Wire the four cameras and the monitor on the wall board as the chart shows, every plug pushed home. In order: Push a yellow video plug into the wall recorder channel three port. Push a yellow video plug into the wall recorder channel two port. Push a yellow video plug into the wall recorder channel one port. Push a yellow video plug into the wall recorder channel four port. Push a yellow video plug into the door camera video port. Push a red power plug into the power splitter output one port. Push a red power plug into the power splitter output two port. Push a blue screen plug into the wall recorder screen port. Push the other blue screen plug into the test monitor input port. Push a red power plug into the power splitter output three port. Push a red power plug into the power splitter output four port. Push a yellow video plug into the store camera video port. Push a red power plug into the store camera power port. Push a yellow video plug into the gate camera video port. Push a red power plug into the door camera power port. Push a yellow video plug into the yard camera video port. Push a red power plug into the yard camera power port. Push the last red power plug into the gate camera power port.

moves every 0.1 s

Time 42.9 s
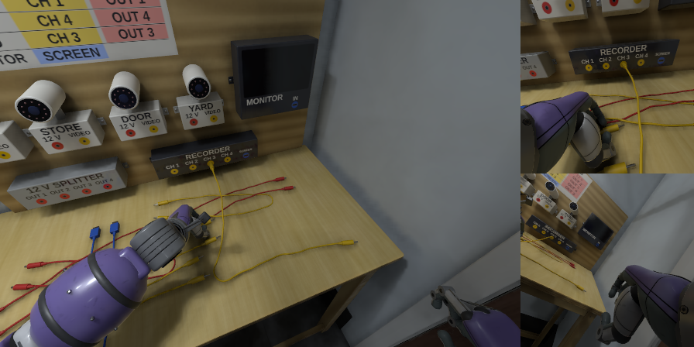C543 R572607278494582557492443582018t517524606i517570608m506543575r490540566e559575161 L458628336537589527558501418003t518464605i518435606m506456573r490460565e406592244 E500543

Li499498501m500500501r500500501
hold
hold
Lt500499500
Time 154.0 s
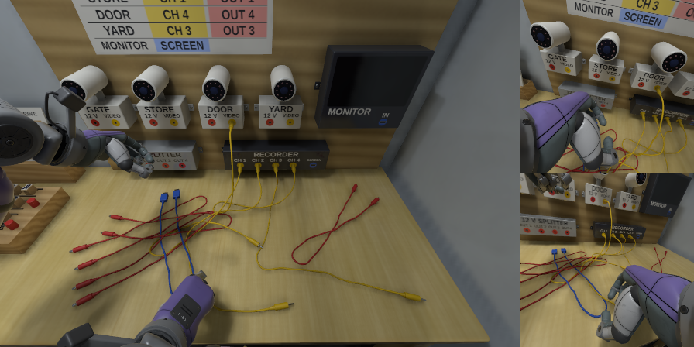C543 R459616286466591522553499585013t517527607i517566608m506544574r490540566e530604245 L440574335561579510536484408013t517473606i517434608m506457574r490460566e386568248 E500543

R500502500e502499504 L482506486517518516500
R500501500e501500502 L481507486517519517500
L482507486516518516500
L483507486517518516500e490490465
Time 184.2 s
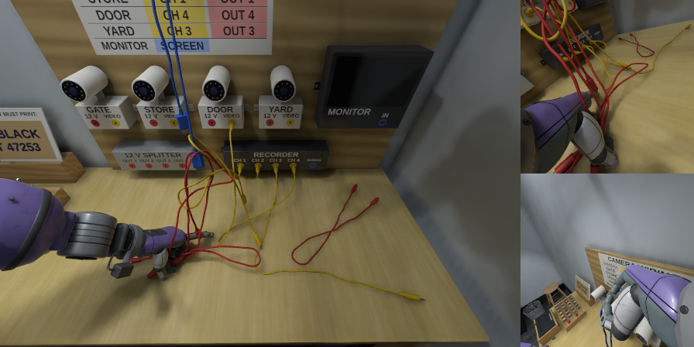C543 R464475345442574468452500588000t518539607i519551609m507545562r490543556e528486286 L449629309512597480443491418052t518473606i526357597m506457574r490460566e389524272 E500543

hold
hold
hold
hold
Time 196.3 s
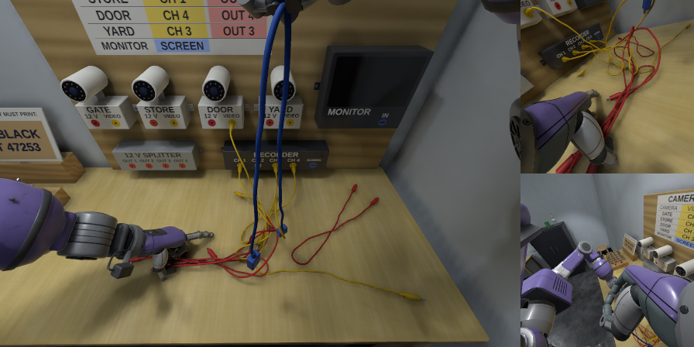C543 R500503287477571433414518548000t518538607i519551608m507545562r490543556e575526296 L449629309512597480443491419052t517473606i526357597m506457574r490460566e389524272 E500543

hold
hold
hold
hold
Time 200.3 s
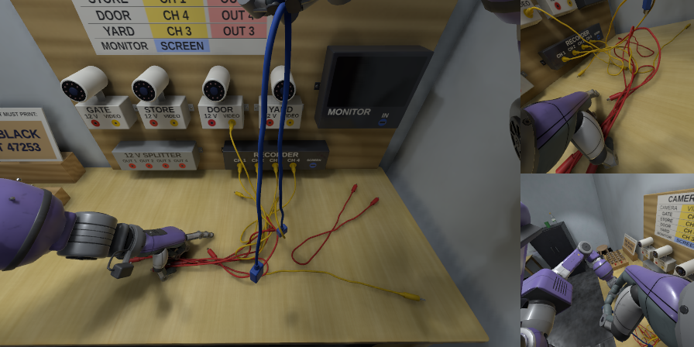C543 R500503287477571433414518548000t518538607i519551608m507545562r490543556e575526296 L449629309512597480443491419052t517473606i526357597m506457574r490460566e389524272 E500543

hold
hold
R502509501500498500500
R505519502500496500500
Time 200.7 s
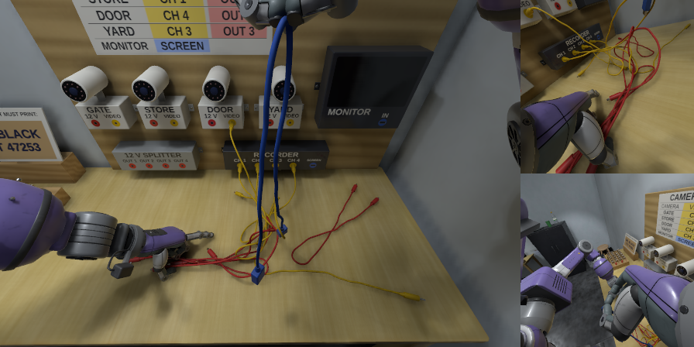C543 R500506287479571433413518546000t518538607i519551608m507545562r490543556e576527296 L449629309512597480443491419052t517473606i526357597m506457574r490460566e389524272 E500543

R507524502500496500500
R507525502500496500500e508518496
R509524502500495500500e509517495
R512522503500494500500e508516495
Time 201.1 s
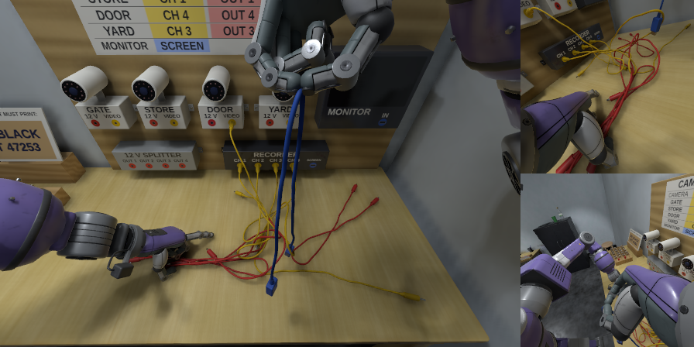C543 R504517288483571431410517540000t518538607i519551608m507545562r490543556e579535294 L449629309512597480443491419052t517473606i526357597m506457574r490460566e389524272 E500543

R515519504500494500500
R518514504500495500500
R520509504500496500500
R521505504500496499500e514499492
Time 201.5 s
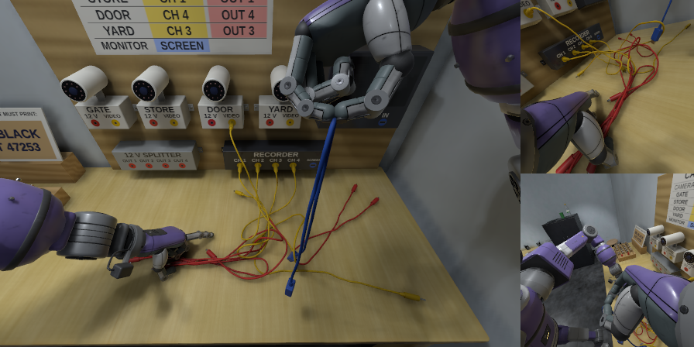C543 R512522290488571430407517533000t518538607i519551608m507545562r490543556e583540292 L449629309512597480443491419052t517473606i526357597m506457574r490460566e389524272 E500543

R522503504500496499500e517493491
R522501503500496500500e514494492
R522501503500496500500e513495492
R522501504500496500500e514493491
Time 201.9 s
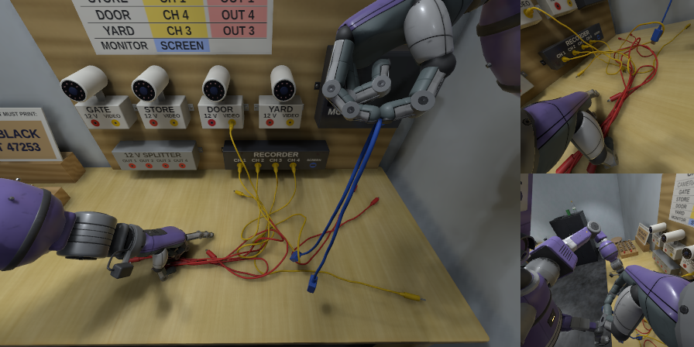C543 R522523291493571430406518528000t518538607i519551608m507545562r490543556e590538288 L449629309512597480443491419052t517473606i526357597m506457574r490460566e389524272 E500543

R520501504500496500500e510496493
R517500503500497500500e507497495
R510501502500498499500e504499497
hold
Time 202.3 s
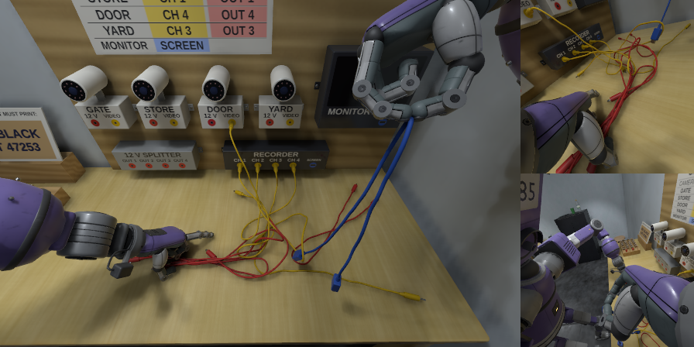C543 R529523292496571430405518524000t518538607i519551608m507545562r490543556e593537285 L449629309512597480443491419052t517473606i526357597m506457574r490460566e389524272 E500543

hold
hold
hold
hold
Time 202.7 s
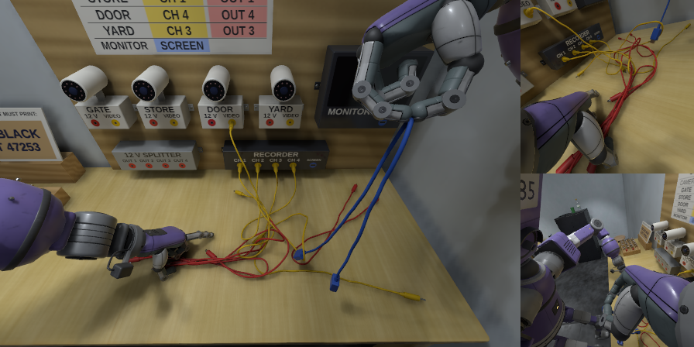C543 R529523292496571430405518524000t518538607i519551608m507545562r490543556e593537286 L449629309512597480443491419052t517473606i526357597m506457574r490460566e389524272 E500543

hold
hold
hold
hold
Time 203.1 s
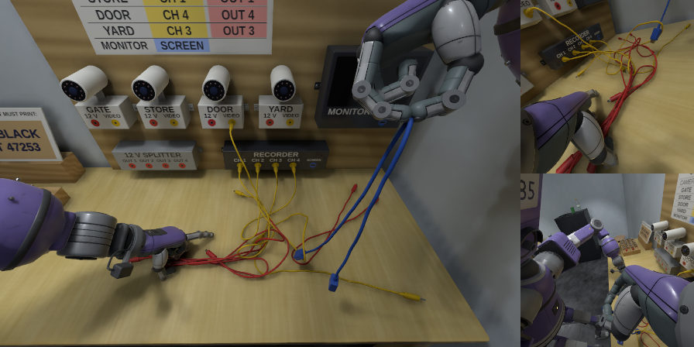C543 R529523292496571430405518524000t518538607i519551608m507545562r490543556e593537286 L449629309512597480443491419052t517473606i526357597m506457574r490460566e389524272 E500543

hold
hold
L500493500
L500486500
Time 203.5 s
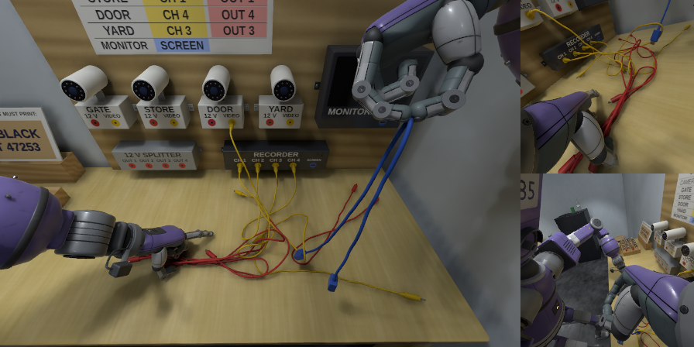C543 R529523292496571430405518524000t518538607i519551608m507545562r490543556e593537285 L449627309512597481443491419052t517473606i526357597m506457574r490460566e389522271 E500543

L501480500
L501477499501501501500
L503471499502503503500
L505464499503505504500
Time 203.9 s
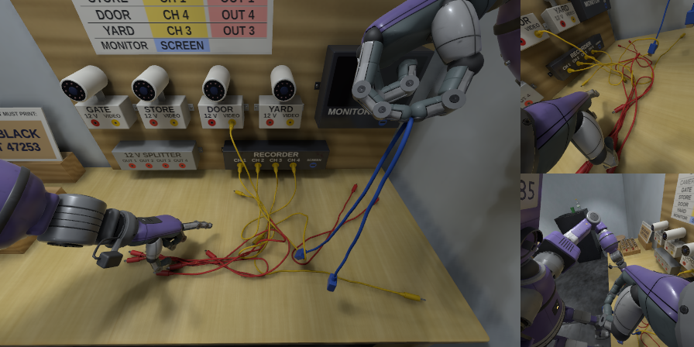C543 R529523292496571430405518524000t518538607i519551608m507545562r490543556e593537286 L449616309509598483441491420052t517473606i526357597m506457574r490460566e390512270 E500543

L508460498504506506500
L508458497504507506500
L507459497504507506500
L507461498504506506500
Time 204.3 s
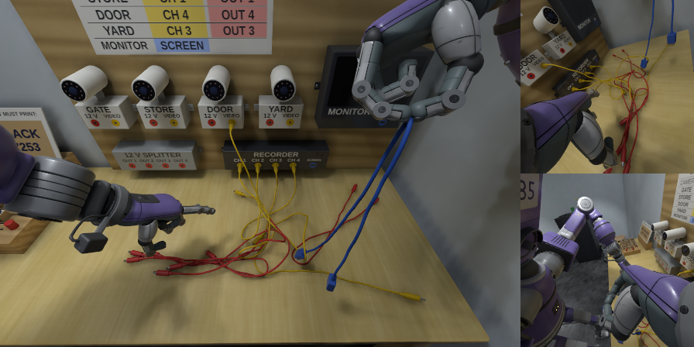C543 R529523292496571430405518524000t518538607i519551608m507545562r490543556e593537286 L452597308499599489434491426052t517473606i526357597m506457574r490460566e397492268 E500543

L506470498503505505500
L504478499503504504500
L502488499
L501495500500501501500
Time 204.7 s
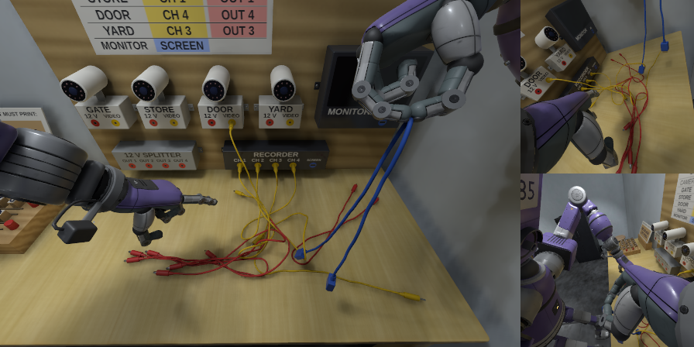C543 R529523292496571430405518524000t518538607i519551608m507545562r490543556e593537286 L453589307494600493431490428052t517473606i526357597m506457574r490460566e405481264 E500543

L501499500
hold
L500500500
hold
Lt499507508i493522517
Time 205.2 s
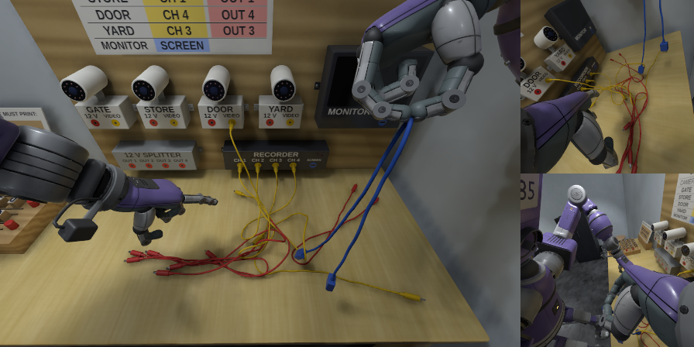C543 R529523292496571430405518524000t518538607i519551608m507545562r490543556e593537286 L454589307493599492431490429052t517473606i526357597m506457574r490460566e406480265 E500543

Lt499518517i490546528
Lt499528517i491540524
Lt499528510i495517510
Lt499519502i498503502
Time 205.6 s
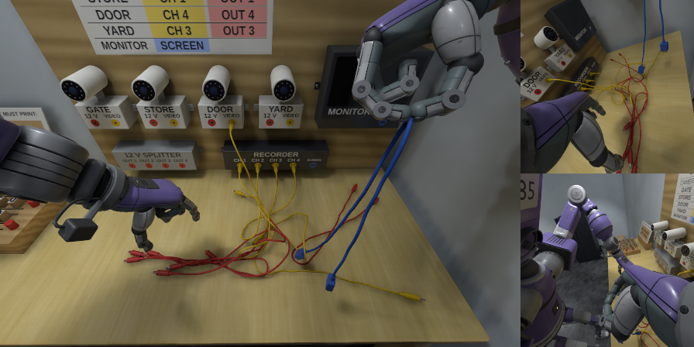C543 R529523292496571430405518524000t518538607i519551608m507545562r490543556e593537286 L454589308493599492431490429053t516495624i516397624m506457574r490460566e406480265 E500543

Lt499511499i499497500
Lt500507498
hold
hold
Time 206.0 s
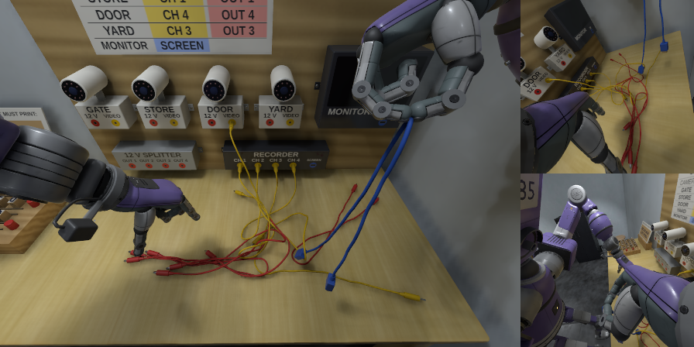C543 R529523292496571430405518524000t518538607i519551608m507545562r490543556e593537286 L454589307493599492431490429071t515512623i515396624m506457574r490460566e406480265 E500543

hold
hold
hold
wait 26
Le493504498
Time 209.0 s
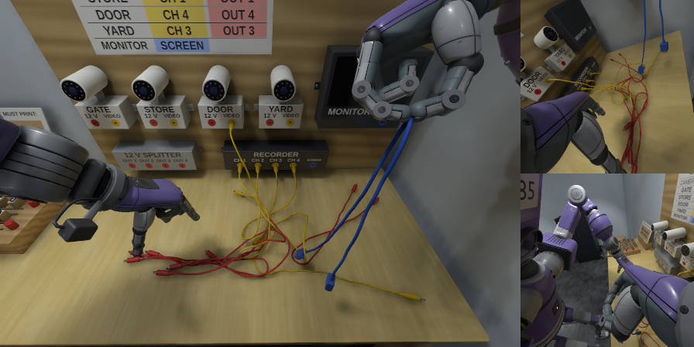C543 R529523292496571430405518524000t518538607i519551608m507545562r490543556e593537286 L454589308493599493431490429071t516513623i515396624m506457574r490460566e406480265 E500543

Le487509497
L500500500e483512496
Le478517494
Le474524493
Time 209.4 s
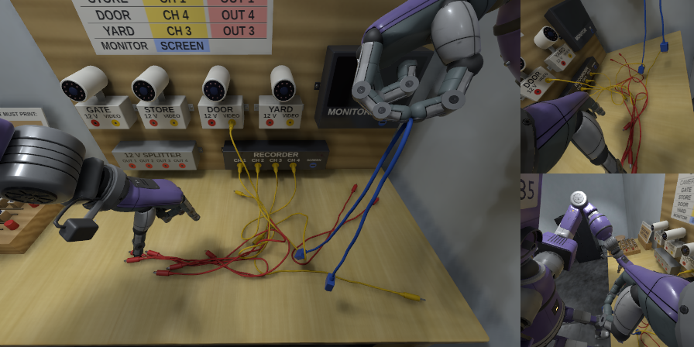C543 R529523292496571430405518524000t518538607i519551608m507545562r490543556e593537285 L454589308493599492431490429071t516513623i515396624m506457574r490460566e399485263 E500543

Le470530491
R500499500 Le470535491
Le473537491
L500500500e478537492
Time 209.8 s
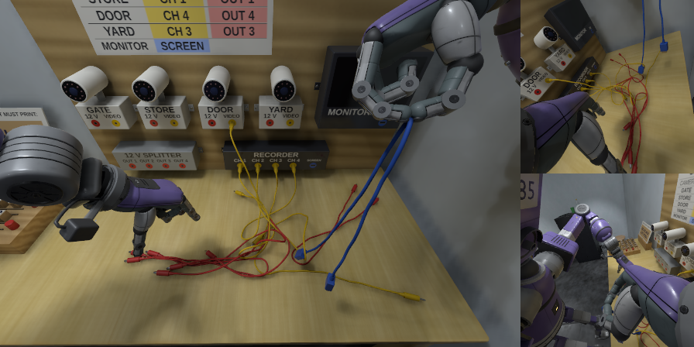C543 R529523293496571430405518524000t518538607i519551608m507545562r490543556e593537286 L454589308493599492431490429071t515513623i515396624m506457574r490460566e387500259 E500543

Le481537492
Le485534493
Le488533494
Le491529495
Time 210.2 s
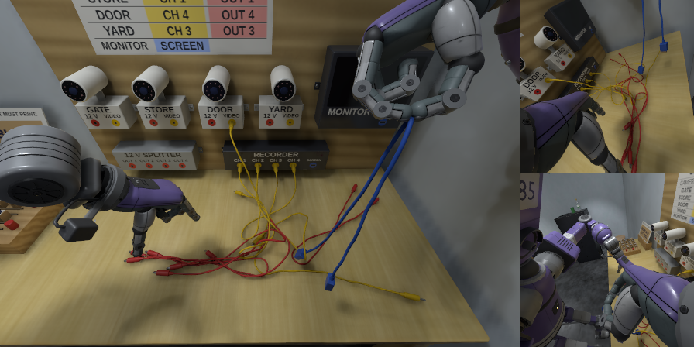C543 R529523292496571430405518524000t518538607i519551608m507545562r490543556e593537286 L454589307493599492431490429071t515513623i515396624m506457574r490460566e380515256 E500543

Le493526496
Le495523497
Re499500501 Le497521497
Le498522497
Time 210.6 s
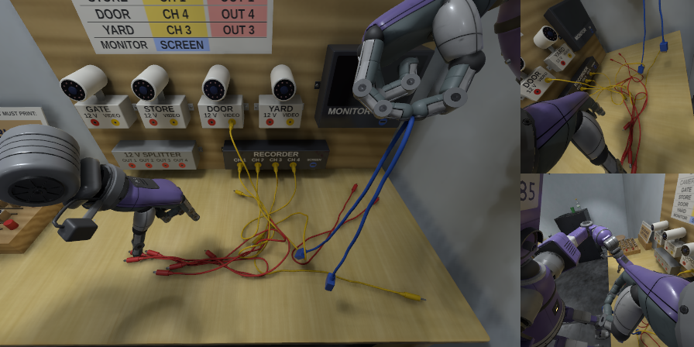C543 R529523292496571430405518524000t518538607i519551608m507545562r490543556e593537286 L454589307493599492431490429071t515513623i515396624m506457574r490460566e378525254 E500543

R500500500500500501500 Le498520497
hold
Le499506499
hold
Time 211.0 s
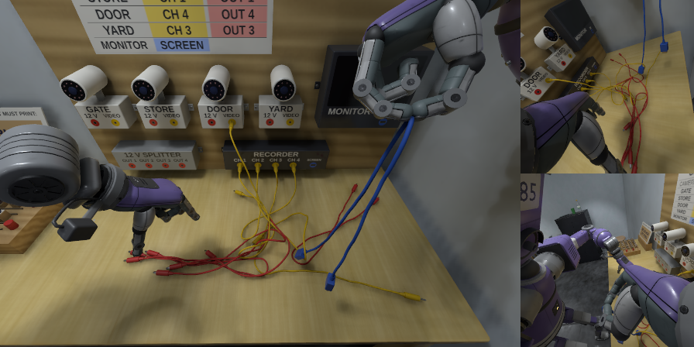C543 R529523292495571430404517524000t518538607i519551608m507545562r490543556e593537285 L454589307493599492431490429071t515513623i515396624m506457574r490460566e377531253 E500543

hold
hold
hold
hold
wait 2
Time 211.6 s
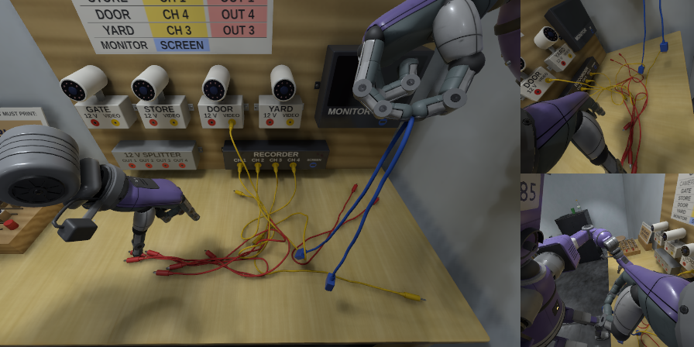C543 R529523292495571430404517524000t518538607i519551608m507545562r490543556e593537286 L454589307493599493431490429071t515513623i515396624m506457574r490460566e377531253 E500543

L498500501
L494499502500499501500
L489499502501497502500
L484498503501496503500
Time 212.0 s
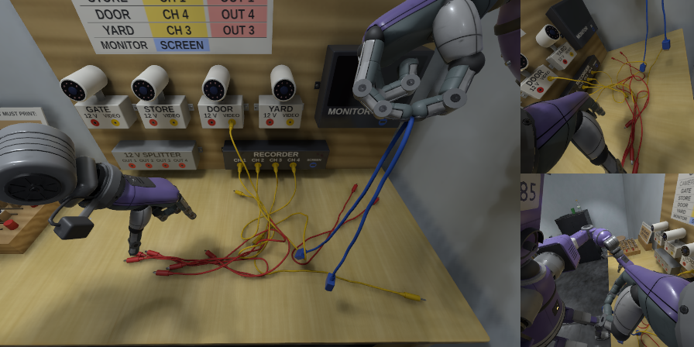C543 R529523292495571430404517524000t518538607i519551608m507545562r490543556e593537285 L452589308492599493432489428071t515513623i515396624m506457574r490460566e377531252 E500543

L479497504501496504500
L475496504501495505500e496491489
L472496503501494505500e495489486
L469495503501493505500e495494484
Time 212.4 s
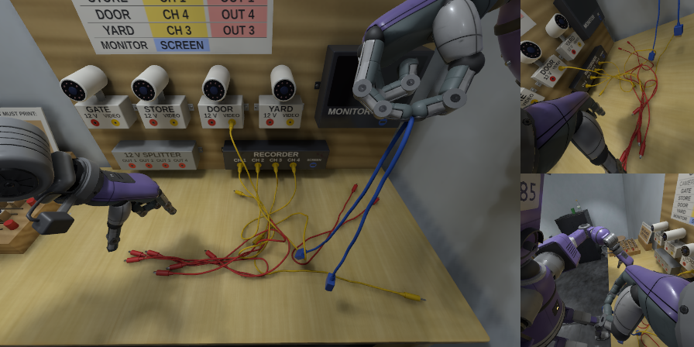C543 R529523292495571430404517524000t518538607i519551608m507545562r490543556e593537285 L442587309486599494438486423071t515513623i515396624m506457574r490460566e375527246 E500543

L466495502500492505500e494497482
L464494500500491504500e494499479
L463494499500491504500e494500477
L464496496500490503500e494503477
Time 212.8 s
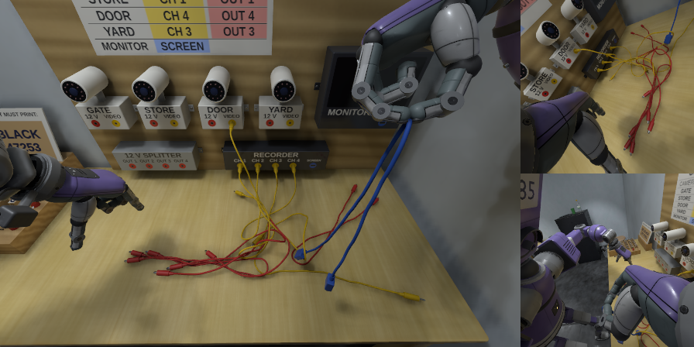C543 R529524293495571430404517524000t518538607i519551608m507545562r490543556e593537285 L424585310481598491451483415071t515513623i515396624m506457574r490460566e372528237 E500543

L465497495500490501500
L466498493499490500500
L471500492499490499500e498512477
Re499502501 L476503491499491497500e499522479
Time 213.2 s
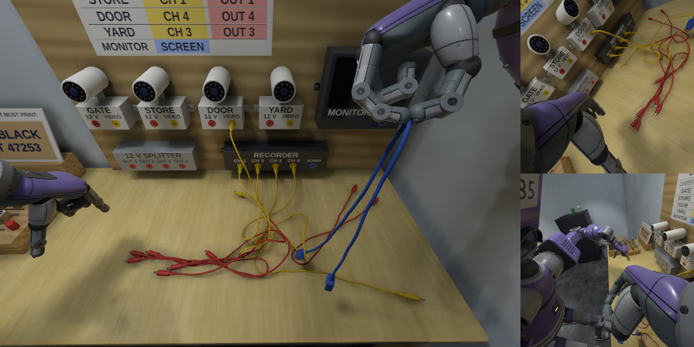C543 R529523292495571430404517524000t518538607i519551608m507545562r490543556e593537285 L410584306482598488464482408071t515513623i515396624m506457574r490460566e371531226 E500543

L481506491498492496500e501527481
L486508492498493493500e503533484
L495512494498495491500e505536489
L503513497498497491500e507535496
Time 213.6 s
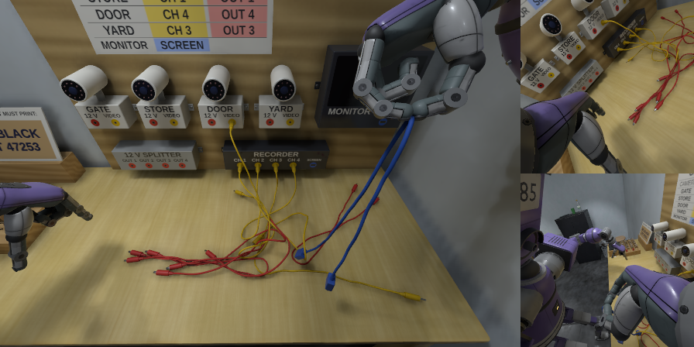C543 R529523292495571430404517524000t518538607i519551608m507545562r490543556e593537286 L405587303493599484472483406071t515513623i515396624m506457574r490460566e372544220 E500543

L511512500498500491500e508534501
L518512504499502490500e510536506
L525510507500504490500e512535512
L530507509500506490500e515533519
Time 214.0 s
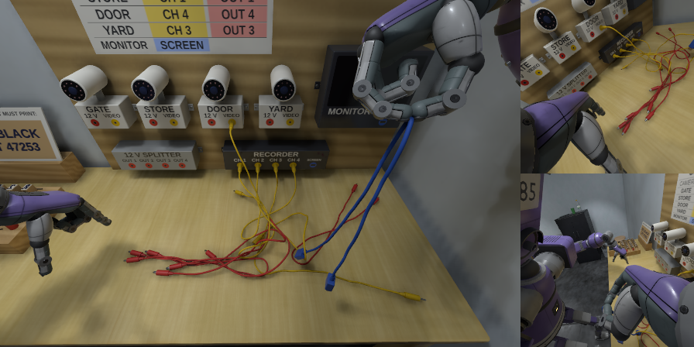C543 R529523292495571430404517524000t518538607i519551608m507545562r490543556e593537285 L413593304507598482467486407071t515513623i515396624m506457574r490460566e377559222 E500543

L536504512500508490500e516530523
L540501514500510491500e517527528
L543498514501512492500e518524532
L544494514502513493500e519519533
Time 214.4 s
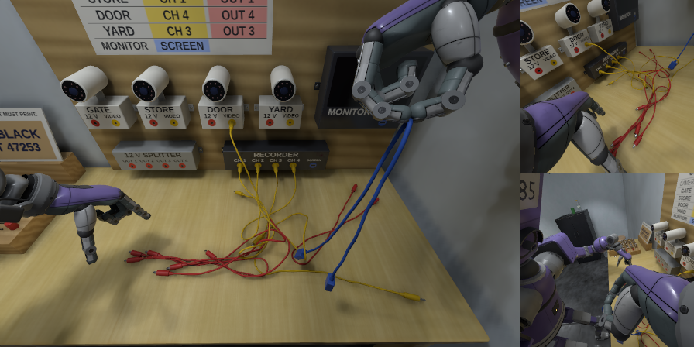C543 R529523292495571430404517524000t518538607i519551608m507545562r490543556e593537285 L431593310518596480452491413071t515513623i515396624m506457574r490460566e384571234 E500543

L544490513503514495500e519514534
L543488512503514496500
L541487510503514497500
L539486508503514499500
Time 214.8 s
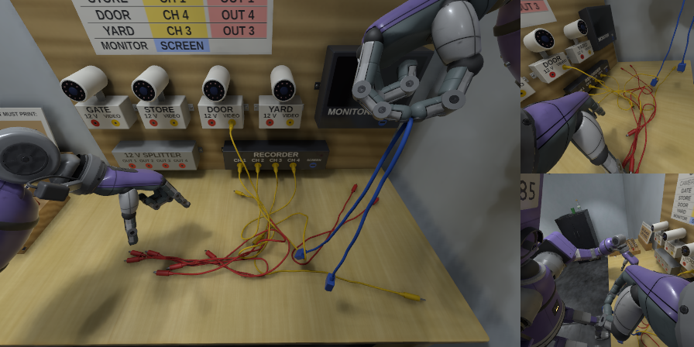C543 R529523292495571430404517524000t518538607i519551608m507545562r490543556e593537285 L449589315519596480434498425071t515513623i515396624m506457574r490460566e392576250 E500543

L537486506503513500500
L534485505504513500500e516496529
L529486504504512501500e513493525
L525487502503510501500e513493523
